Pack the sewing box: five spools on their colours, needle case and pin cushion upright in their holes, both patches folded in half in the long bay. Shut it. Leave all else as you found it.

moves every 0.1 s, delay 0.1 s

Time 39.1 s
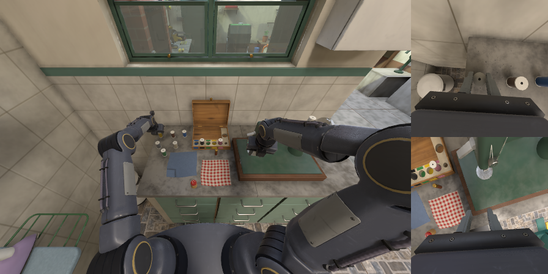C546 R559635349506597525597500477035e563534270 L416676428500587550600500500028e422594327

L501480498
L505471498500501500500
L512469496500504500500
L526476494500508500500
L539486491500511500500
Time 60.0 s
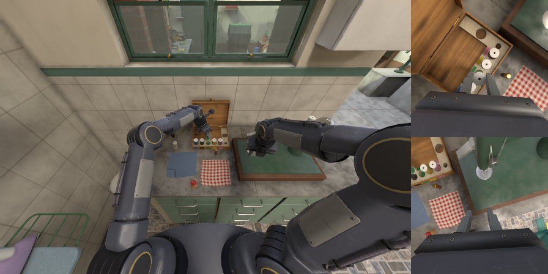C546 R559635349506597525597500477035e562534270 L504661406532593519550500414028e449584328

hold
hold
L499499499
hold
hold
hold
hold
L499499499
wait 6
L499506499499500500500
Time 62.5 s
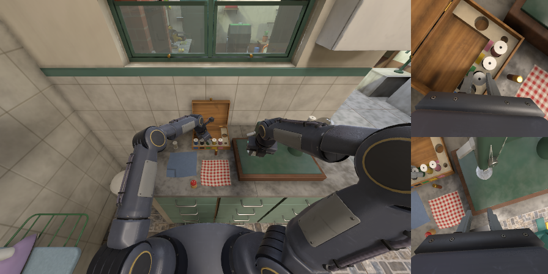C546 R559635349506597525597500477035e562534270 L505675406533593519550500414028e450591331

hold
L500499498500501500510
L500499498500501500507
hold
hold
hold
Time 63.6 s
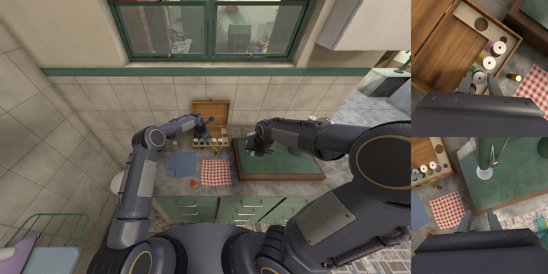C546 R557636351506597525597500475035e560534272 L504672406533593518550500413035e449590331

R471518523498510501500 L476473484498498504525
R469520525498511501500 L465482476496497506500
R468521526498512501500 L458488473495496507500
R468522526498512501500 L456490471495496508500
R468522526498512501500 L456490470495497508500
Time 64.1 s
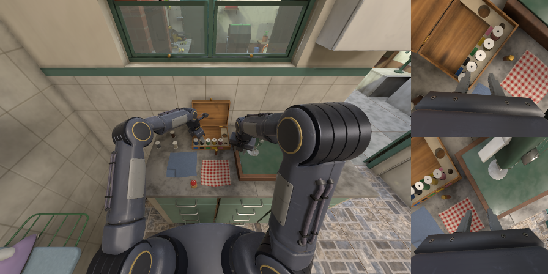C546 R543647363509598519590500457035e542540291 L490661397524596515554500416048e442575324

R468522526498512502500 L455489470494496508500e479480483
R468521527499512502500 L455489470494496508500e480482482
R468521527499512502500 L456490470494496508500e484482481
R470521525499511502500 L458490471494497507500
R473521522499510502500 L460490473495497507500
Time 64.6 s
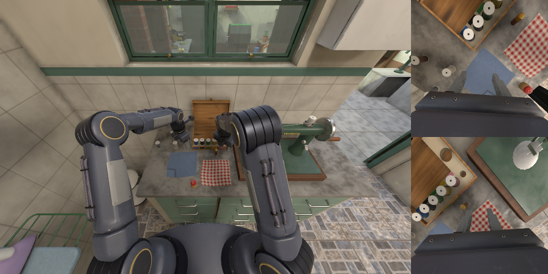C546 R525659378510599513578500438035e526554307 L466656381509599507560500420060e432562313

R481519516499507501500 L467492477496497506500
R490516508 L477494483496498504500
R497511503500501501500 L487496490497499502500
R500505500 L495498495
hold
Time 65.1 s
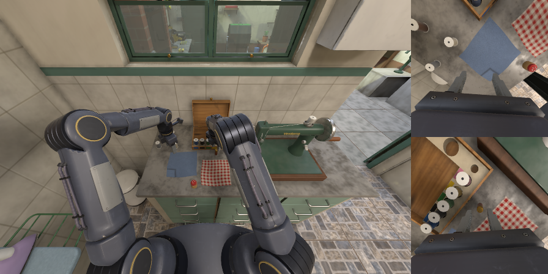C546 R516668386510599509571500429035e519566316 L451652371501600500564499423060e427556306

hold
hold
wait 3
L502499499
hold
hold
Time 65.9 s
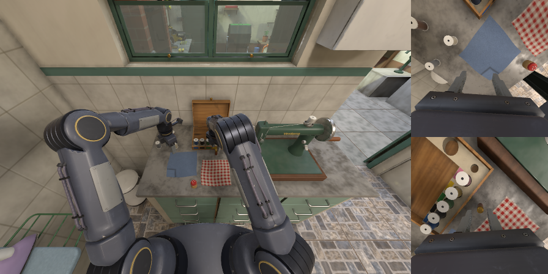C546 R516669386510599510571500429035e519566316 L451652370500600499564499423060e427556306

hold
R502504499
R503509499
R503513499500500499500
R502514500
R501513500
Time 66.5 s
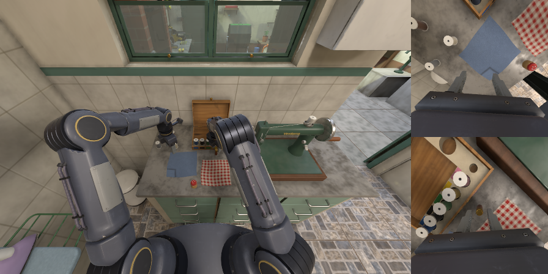C546 R517673386510599509571499429035e519568317 L451652370500600499564499423060e427556306

R501510499
R501505498
hold
hold
R500499500501500500465
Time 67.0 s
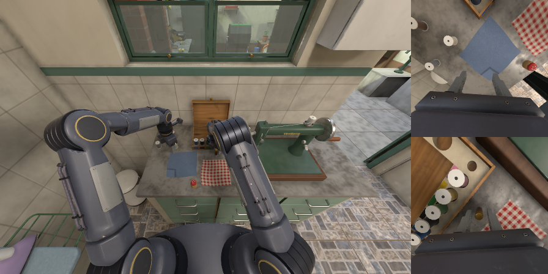C546 R517677386511599510571499429035e518570318 L451652370500600499564499423060e427556306

hold
hold
hold
hold
hold
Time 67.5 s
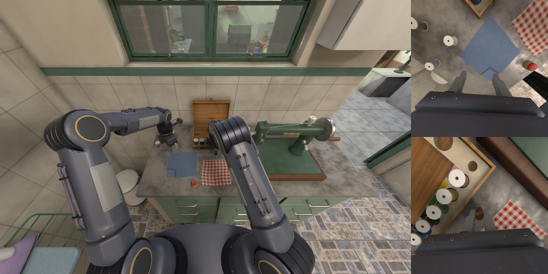C546 R517677386511599510571500429017e518570318 L451652370500600499564499423060e427556306

hold
hold
R501492499
R501483499
R503473501500501500500
R506468505500503500500
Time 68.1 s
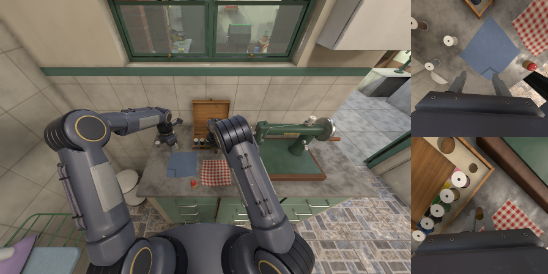C546 R517672386511599510571500429016e519569317 L451652370500600499564499423060e427556306

R514472514500506500500
R522479523499509500500
R528485530499512501500
R529489531500513500500
R525494526501511500500
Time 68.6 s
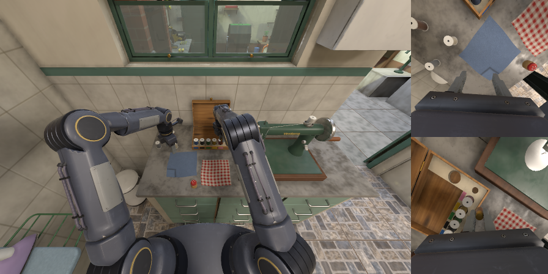C546 R527661397512599507559499419016e524569320 L451652370500600499564499423060e427556306

R519499519501508500500 L500499499
R511505511501505500500
R505510505
R502507501
R501502499500500500500
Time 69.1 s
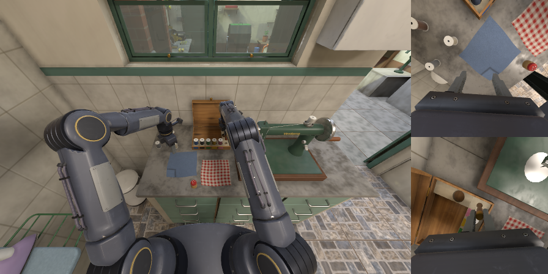C546 R535663405513599507550500413016e529578327 L451652370500600499564499423060e427556306

hold
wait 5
R501506499
R501513500
R501516499
R500514499501500500500
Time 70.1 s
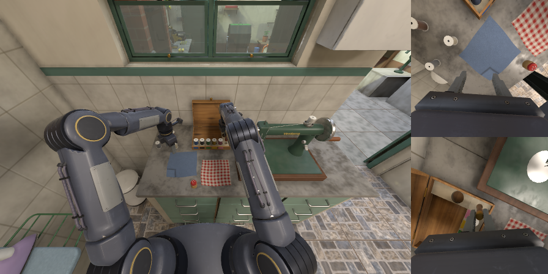C546 R535666406513599507550499413016e529580328 L451652371500600499564499423060e427556306

R500513499
R501511499
R501512499
R501512498
R500507498
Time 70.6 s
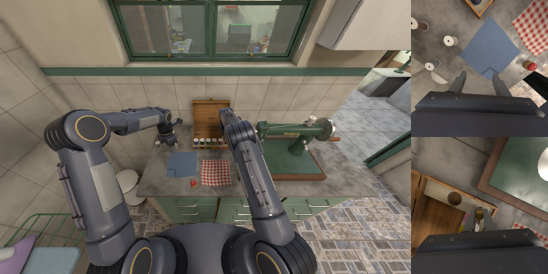C546 R535673406513599507550500413016e528583329 L451652371500600499564499423060e427556306

hold
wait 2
R501499499500500500510
R501499499500500500508
hold
hold
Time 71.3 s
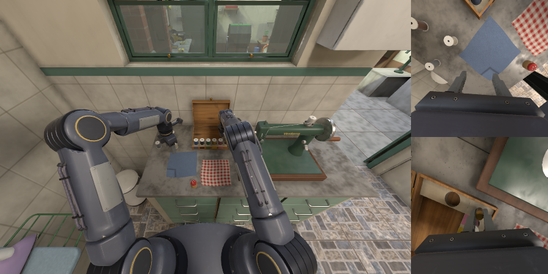C546 R535675405513599507550500413016e528584329 L451652371500600499564499423060e427556306

hold
hold
R500498499
R500491499
R499482498
R496476492500497499500
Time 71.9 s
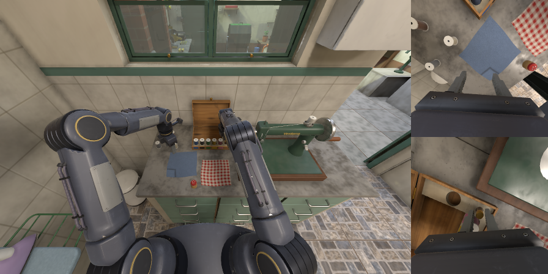C546 R535673405513599507550500413024e528583329 L451652370500600499564499423060e427556306

R491475484500494499528
R483483474502490498500
R476493465502486497500
R473499460502484497500
R472500459502483497500e480474471
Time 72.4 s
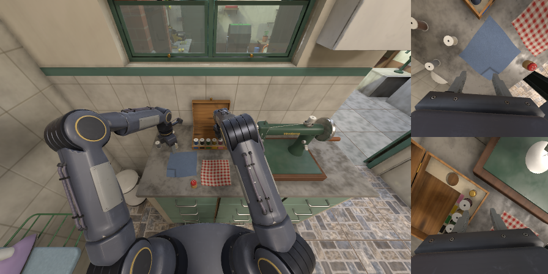C546 R526665393515598512564500423053e523569320 L451652371500600499564499423060e427556306

R472500458503483497500e481477470
R472501457503483498500e483479470
R472501458502483498500e486483471
R471501458503483498500
R471501457503483498500
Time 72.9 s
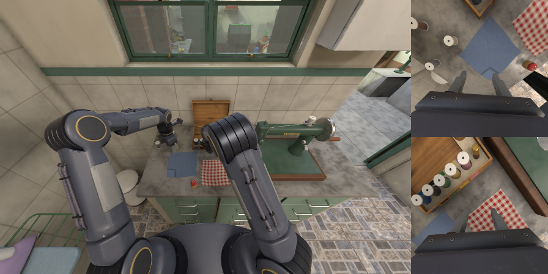C546 R511665371514597522585500448052e514556303 L451652371500600499564499423060e427556306

R472500458503483498500
R471500458503483499500
R471501458503483499500
R472501458504483499500
R471501459504483499500
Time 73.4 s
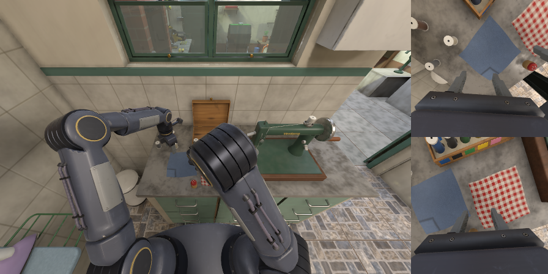C546 R495666349508594532597500478052e507549285 L451652371500600499564499423060e427556306

R474501463503485500500
R479503469502488500500
R487508480501492500500
R494511490
R499508497500499500500
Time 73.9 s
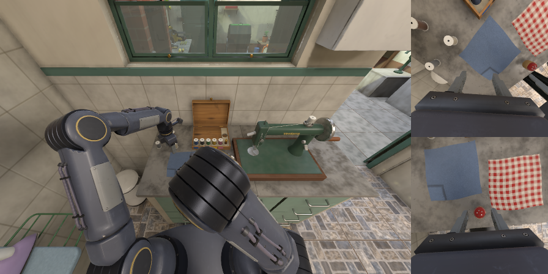C546 R483669333500593537600500500052e501548272 L451652371500600499564499423060e427556307

hold
hold
hold
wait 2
R502507499
R502514499501500501500
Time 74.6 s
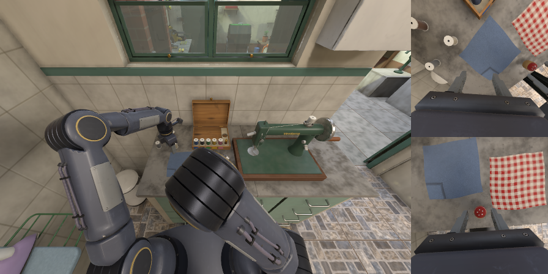C546 R483670333500593537600499500052e500550272 L451652371500600499564499423060e427556306

R502516499
R501514499
R501508499
hold
hold
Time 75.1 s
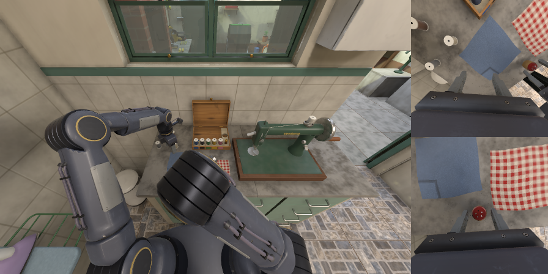C546 R484677333500593538600500500052e495554274 L451652371500600499564499423060e427556306

R501499499500500500460
R501499499500500500460
R500499499500500500460
R501500499500500500460
R501500499500500500464
hold
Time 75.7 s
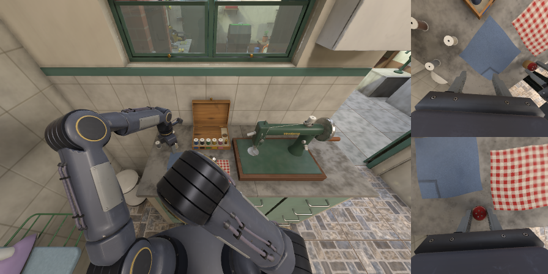C546 R484677333500593538600500500034e495554274 L451652371500600499564499423060e427556306

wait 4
R501491499
R502480500
R504471505
R507469511
R514476524
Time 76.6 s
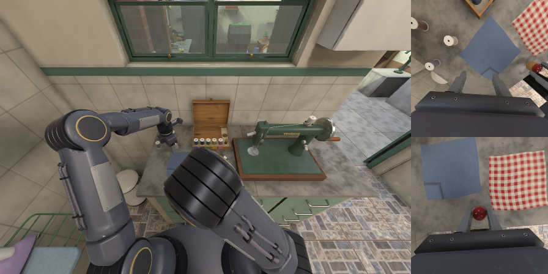C546 R484670334500593538600500500034e500549273 L451652371500600499564499423060e427556306

R521487536
R525494543
R527496545
R527496546
R527496546
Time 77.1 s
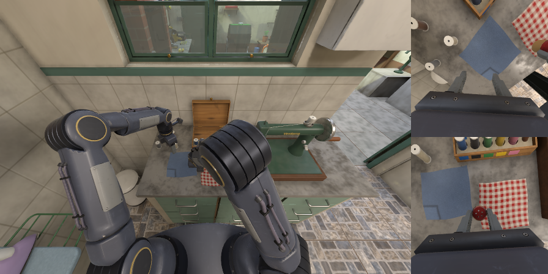C546 R495663353500593537600500500034e513546286 L451652371500600499564499423060e427556306

R527496546
R526496546
R527496546
R526496545
R526496545
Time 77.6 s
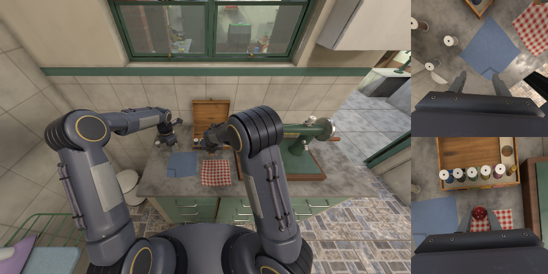C546 R509661379500593537600500500034e526551303 L451652371500600499564499423060e427556306

R527496546
R526496545
R526496545501499500500
R526496546
R525497544
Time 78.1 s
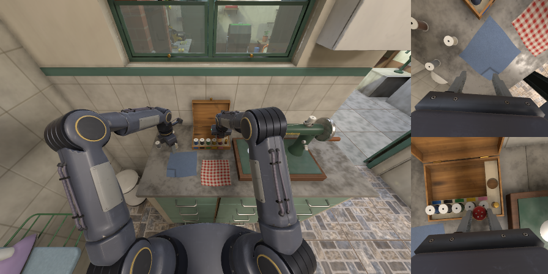C546 R523659404500593537600500501034e538562318 L451652371500600499564499423060e427556306

R523498539
R519501532
R512507521
R506512509
R501507502
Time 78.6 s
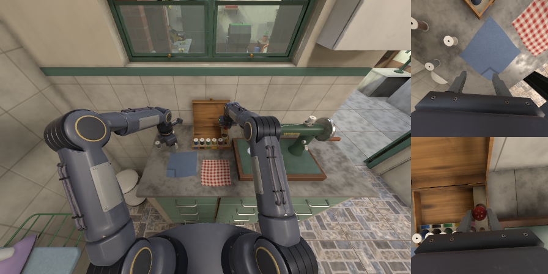C546 R534661423500593537600500501034e544577329 L451652370500600499564499423060e427556306

R500502499501500500500
hold
hold
hold
hold
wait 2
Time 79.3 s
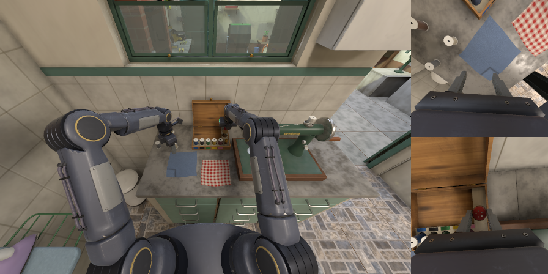C546 R534663424500592538600500501034e544578329 L451652370500600499564499423060e427556306

R500506499
R500512499
R500514499
R500513499
R500513498
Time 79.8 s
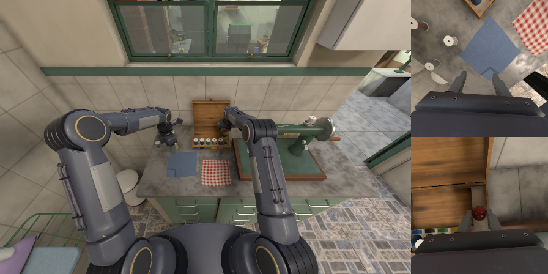C546 R534668424500592538600500501034e544580330 L451652370500600499564499423060e427556306

R500512498
R500511499
R500510499
R500506499
hold
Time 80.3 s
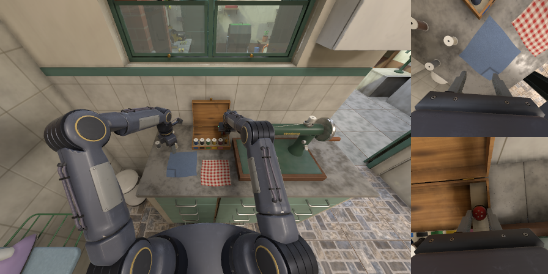C546 R534675424500592538600500501034e543584332 L451652370500600499564499423060e427556306

hold
R500499499500500500510
R500499499500500500508
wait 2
R501497499 L501499499500500500468
R500490499 L503501498500501500500
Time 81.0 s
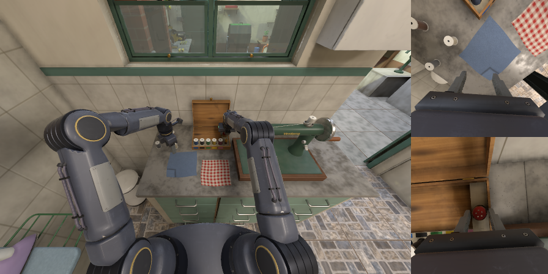C546 R534675424500592538600500501042e543584332 L451652370500600499564499423060e427556306

R499482498500499500486 L506502496500502500500
R497478493499496500500 L508502495500503500500
R495479487498493500500 L509502495501504500500
R492488480497489500500 L512504494500505500500
R490496475496485500500 L515506493500506500500
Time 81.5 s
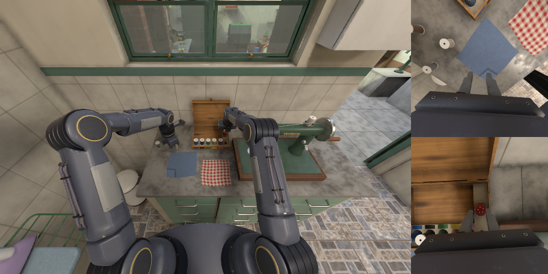C546 R533667422498593537600500506028e545578329 L454653369500600500560500420028e428556306

R489502473496483499500 L517507493500507500500
R488502472496482499500 L517507492500507500500
R487502470496482499500 L518507492500508500500
R489502471496482498500 L519507492501508500500
R489503471495482498500 L520508491500508500500
